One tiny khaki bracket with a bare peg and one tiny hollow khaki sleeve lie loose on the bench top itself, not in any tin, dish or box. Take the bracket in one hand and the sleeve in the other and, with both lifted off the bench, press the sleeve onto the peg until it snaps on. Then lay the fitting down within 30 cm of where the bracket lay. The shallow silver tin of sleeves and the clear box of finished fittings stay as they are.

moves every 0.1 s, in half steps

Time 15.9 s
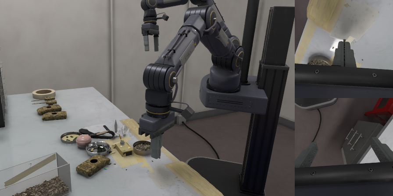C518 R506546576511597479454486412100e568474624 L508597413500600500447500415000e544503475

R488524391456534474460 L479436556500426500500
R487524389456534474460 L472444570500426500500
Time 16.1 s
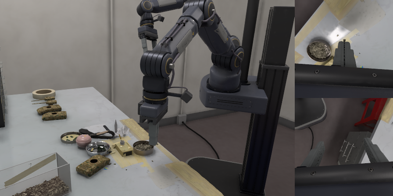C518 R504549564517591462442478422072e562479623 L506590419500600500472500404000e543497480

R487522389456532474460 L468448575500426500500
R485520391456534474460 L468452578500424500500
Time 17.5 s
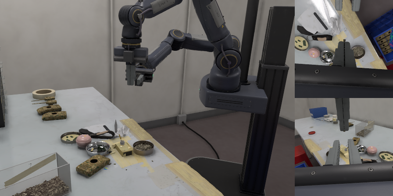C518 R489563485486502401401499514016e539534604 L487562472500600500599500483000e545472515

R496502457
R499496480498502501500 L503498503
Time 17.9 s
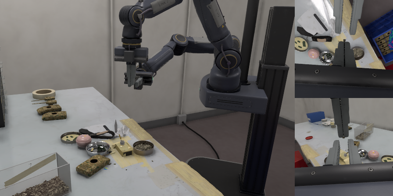C518 R488563479483500401401500517016e541538598 L487562473500600500599500483000e545472516

hold
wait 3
R504496502
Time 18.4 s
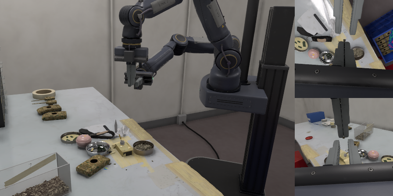C518 R488563479483500401401500517016e541538598 L487562473500600500599500483000e545472516

hold
hold
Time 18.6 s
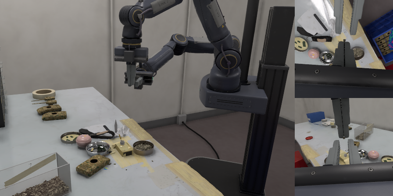C518 R488563479483500401401500517016e541538598 L487562473500600500599500483000e545472516

hold
L505496509
L507496518
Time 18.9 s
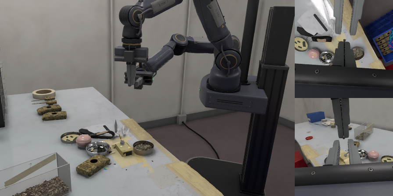C518 R488563479483500401401500517016e541538598 L487562474500600500599500483000e546471516

L507496518
R504498502 L505496512
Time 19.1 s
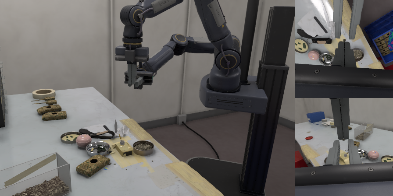C518 R488563479483500401401500517016e541538598 L487562476500600500599500483000e547471517

L504498507
hold
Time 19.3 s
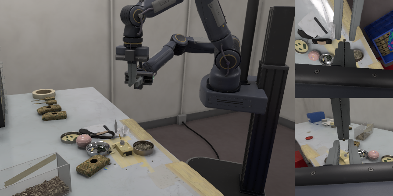C518 R488563479483500401401500517016e541538598 L487562476500600500599500483000e547470517

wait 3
R503498503500500500484
hold
hold
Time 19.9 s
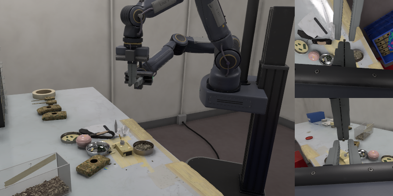C518 R488563480483500401401500517016e541538598 L487562477500600500599500483000e547470517

hold
hold
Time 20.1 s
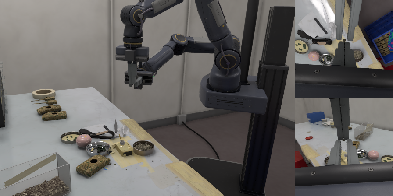C518 R488563480483500401401500517004e541538598 L487562477500600500599500483000e547470517

hold
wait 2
R503498500500500500513
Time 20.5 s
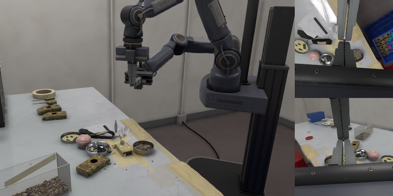C518 R488563480483500401401500517003e541538598 L487562476500600500599500483000e547470517

hold
hold
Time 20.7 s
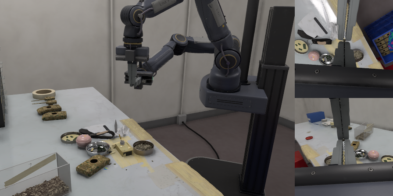C518 R488563479483500401401500517010e541538598 L487562476500600500599500483000e547470517

R504498502
hold
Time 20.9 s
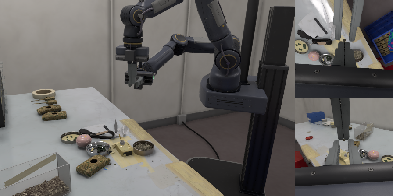C518 R488563479483500401401500517016e541538598 L487562477500600500599500483000e547470517

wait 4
L504498502
hold
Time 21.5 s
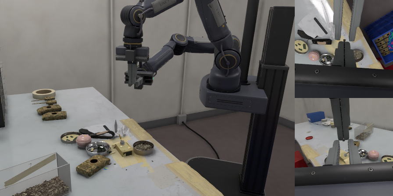C518 R488563480483500401401500517016e541537598 L488562477500600500599500483000e547470517

hold
hold
R503498500500500500484
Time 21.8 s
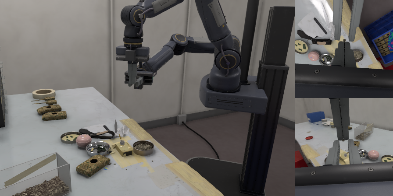C518 R488563480483500401401500517016e541537598 L488562477500600500599500483000e547470517

hold
hold
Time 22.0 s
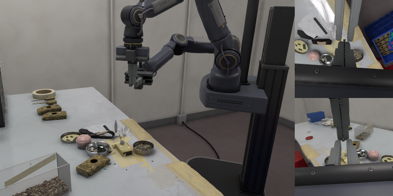C518 R488563479483500401401500517005e541538598 L488562477500600500599500483000e547470517

R503498503
hold
hold
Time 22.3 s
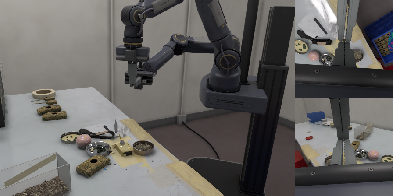C518 R488563479483500401401500517003e541537598 L488562477500600500599500483000e547470517

hold
hold
L501496502500500500516
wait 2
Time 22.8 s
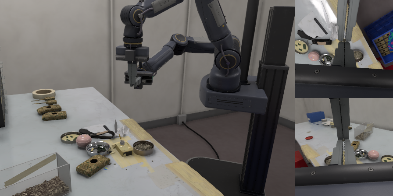C518 R488563479483500401401500517003e541537598 L487562477500600500599500483004e547470517

L504498502
L504498502
